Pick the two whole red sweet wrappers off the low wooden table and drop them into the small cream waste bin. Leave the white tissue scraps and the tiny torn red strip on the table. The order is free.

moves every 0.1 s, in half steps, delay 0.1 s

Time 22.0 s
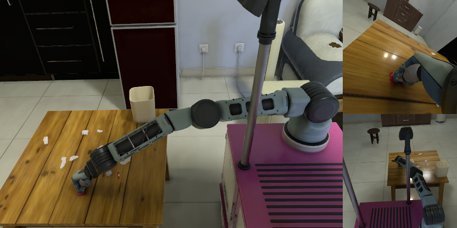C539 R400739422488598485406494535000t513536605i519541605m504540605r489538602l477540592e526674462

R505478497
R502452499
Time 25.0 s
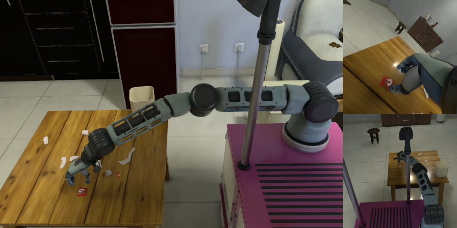C539 R402725422494600496402493482045t513510604i518568605m503568605r489568602l476570591e526666472

R504502501508468500500
R504504501508470500500
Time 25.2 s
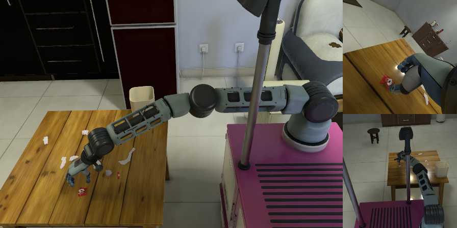C539 R402726422494600499405494470045t513510604i517568605m503568605r489568602l476570591e525667473

R504504499508474500500
R502500499506484500500
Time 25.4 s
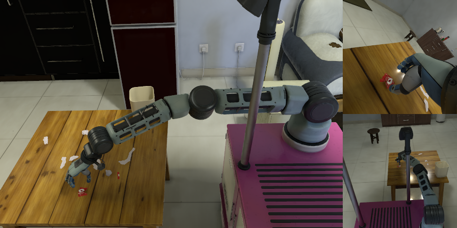C539 R403726423494600501408495461045t513510604i517568605m503568605r489568602l476570591e525669473

hold
R502498499500498500500
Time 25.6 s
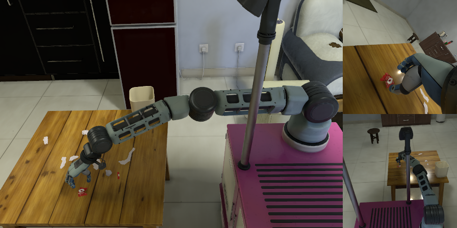C539 R403727422494600502409496458045t513510604i517568605m503568605r489568602l476570591e525670472

hold
hold
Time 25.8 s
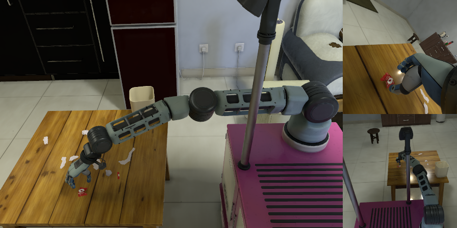C539 R403727423494600502410496458045t513510604i517568605m503568605r489568602l476570591e525670473

R499510502
R495532505
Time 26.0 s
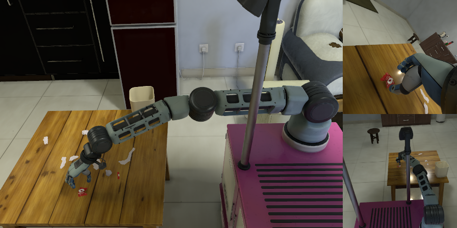C539 R403728423494600502410496458045t513510604i517568605m503568605r489568602l476570591e525671472

R495546505499500498500
R497546503
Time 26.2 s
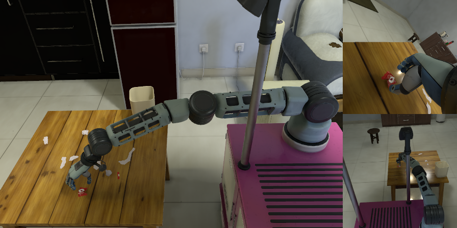C539 R402733423495600502409496458045t513510604i517568605m503568605r489568602l476570591e525676470

R499540502498500499500
R499528502
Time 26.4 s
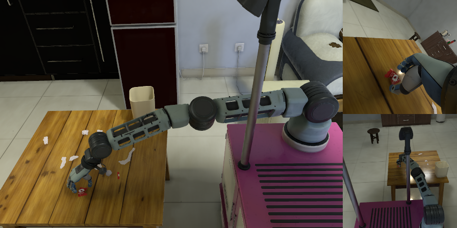C539 R402738424495600501410496458045t513510604i517568605m503568605r489568602l476570591e525680468

R502516501
hold
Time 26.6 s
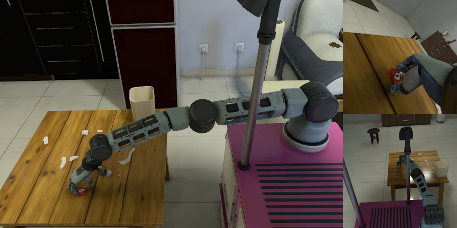C539 R402739424495600501409496458045t512511604i517568605m503568605r489568602l476570591e526681467

Rt501501501
R501506498
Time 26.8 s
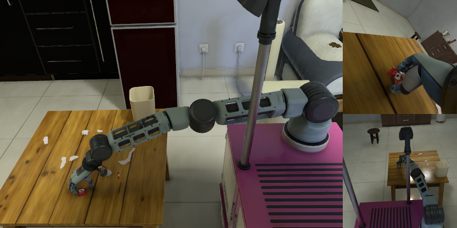C539 R402739424496600501409496458044t512511604i517568605m503568605r489568602l476570591e526681467

R501506498500500500500
hold
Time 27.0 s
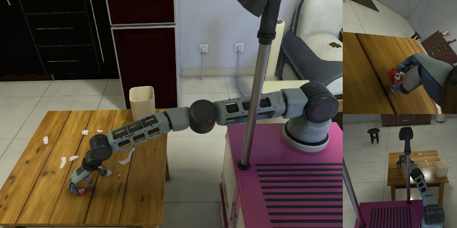C539 R402739424496600501409497458044t512511604i517568605m503568605r489568602l476570591e526681466

hold
Ri500499500m500499500r500499500l500498500
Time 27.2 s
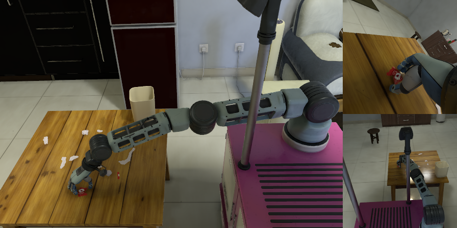C539 R402739424496600501409497458044t512511604i517568605m503568605r489568602l476569591e526681466

Rt501505500i500495500m500495500r500495500l500493500
hold
Ri500495500m500495500r500495500l500493500
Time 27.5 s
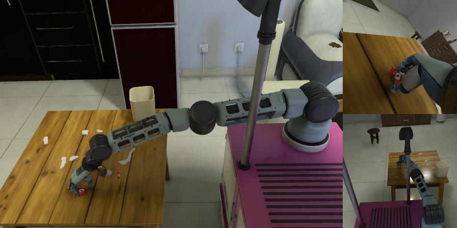C539 R402739424496600501409497458040t512511604i517564605m503564605r489564602l476564591e526681466

Ri500495500m500495500r500494500l500494500
Ri500495500m500495500l501494500
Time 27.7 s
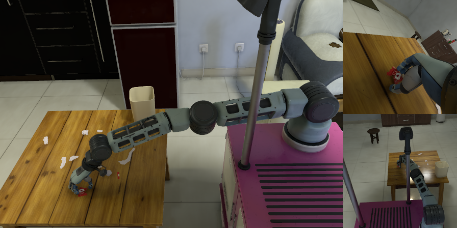C539 R402739424496600501409497458038t512512604i517562605m503562605r489561602l476561591e526681466

Rt501505500i500495500m500495500r500494500l501494500
Rt501506500i500495500m500495500r500494500l500495500
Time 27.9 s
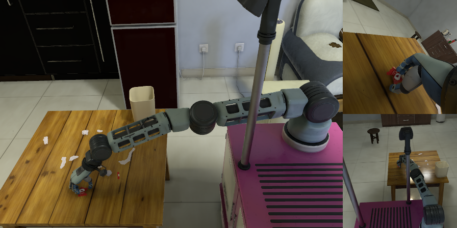C539 R402739424496600501409497458034t512512605i517559605m503558605r489558602l477557591e526681466

Ri500495500m500495500r500494500l500496500
Rt501507500i500495500m500495500r500494500l500496500
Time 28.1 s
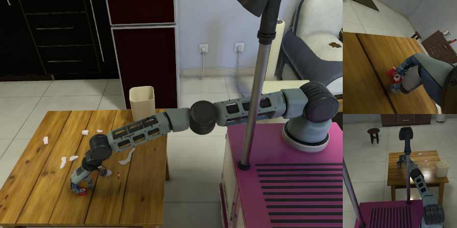C539 R402739424496600501409497458031t512512605i517556605m503555605r489554602l477554591e526681466

Ri500495500m500495500r500494500l500495500
Rt501508500i500495500m500495500r500494500
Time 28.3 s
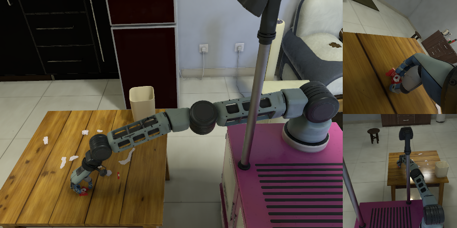C539 R402739424496600501409497458028t512512605i517553605m503552605r489551603l477552591e526681466

Rt501509500i500495500m500495500r500494500l500496500
Ri500494500m500495500r500494500l500495500
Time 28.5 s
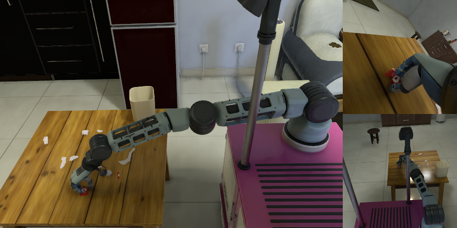C539 R402739424496600501409497458025t512512605i517550606m503549605r489547603l477549591e526681466

Rt501511500i500494500m500495500r500494500
Rt501512499i500494500m500495500r500494499l500495500
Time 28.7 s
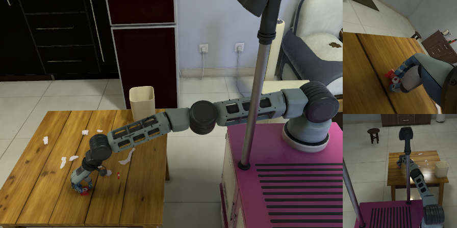C539 R402739424496600501409497458021t512513605i517546606m503547605r489543603l476546592e526681466

Rt501514499i500494499m500495500r500495499l500495500
Rt501514499i500494498m500494500l500495500
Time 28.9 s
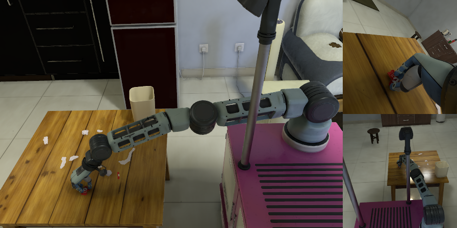C539 R402739424496600501409497458014t512516605i517543606m503544606r489540602l476544592e526681466

Ri500495498m500494499l501496500
Rt501511499
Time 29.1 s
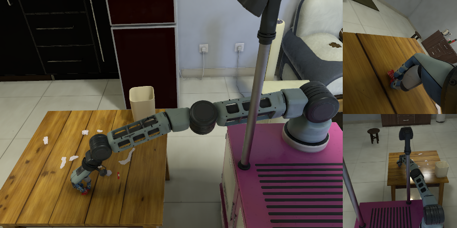C539 R402739424496600501409497458006t512521605i517539604m503540606r489539602l476541592e526681466

Rt501511499m500498500
Rt501511499
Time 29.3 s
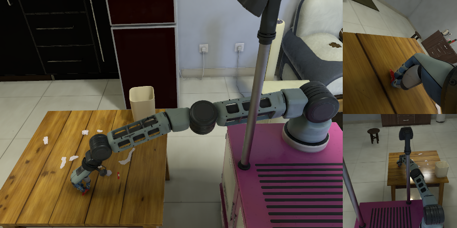C539 R402739424496600501409497458002t512524605i517539604m503538605r489538602l477540592e526681466

hold
Rt501510499
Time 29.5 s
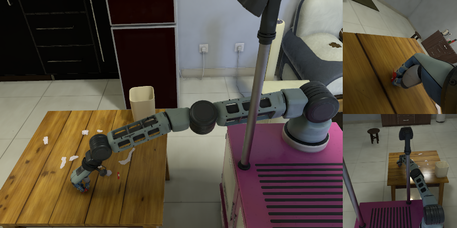C539 R402739424496600501409497458000t512527605i517539604m503538606r489538602l477540592e526681466

Rt501510499i500503501
hold
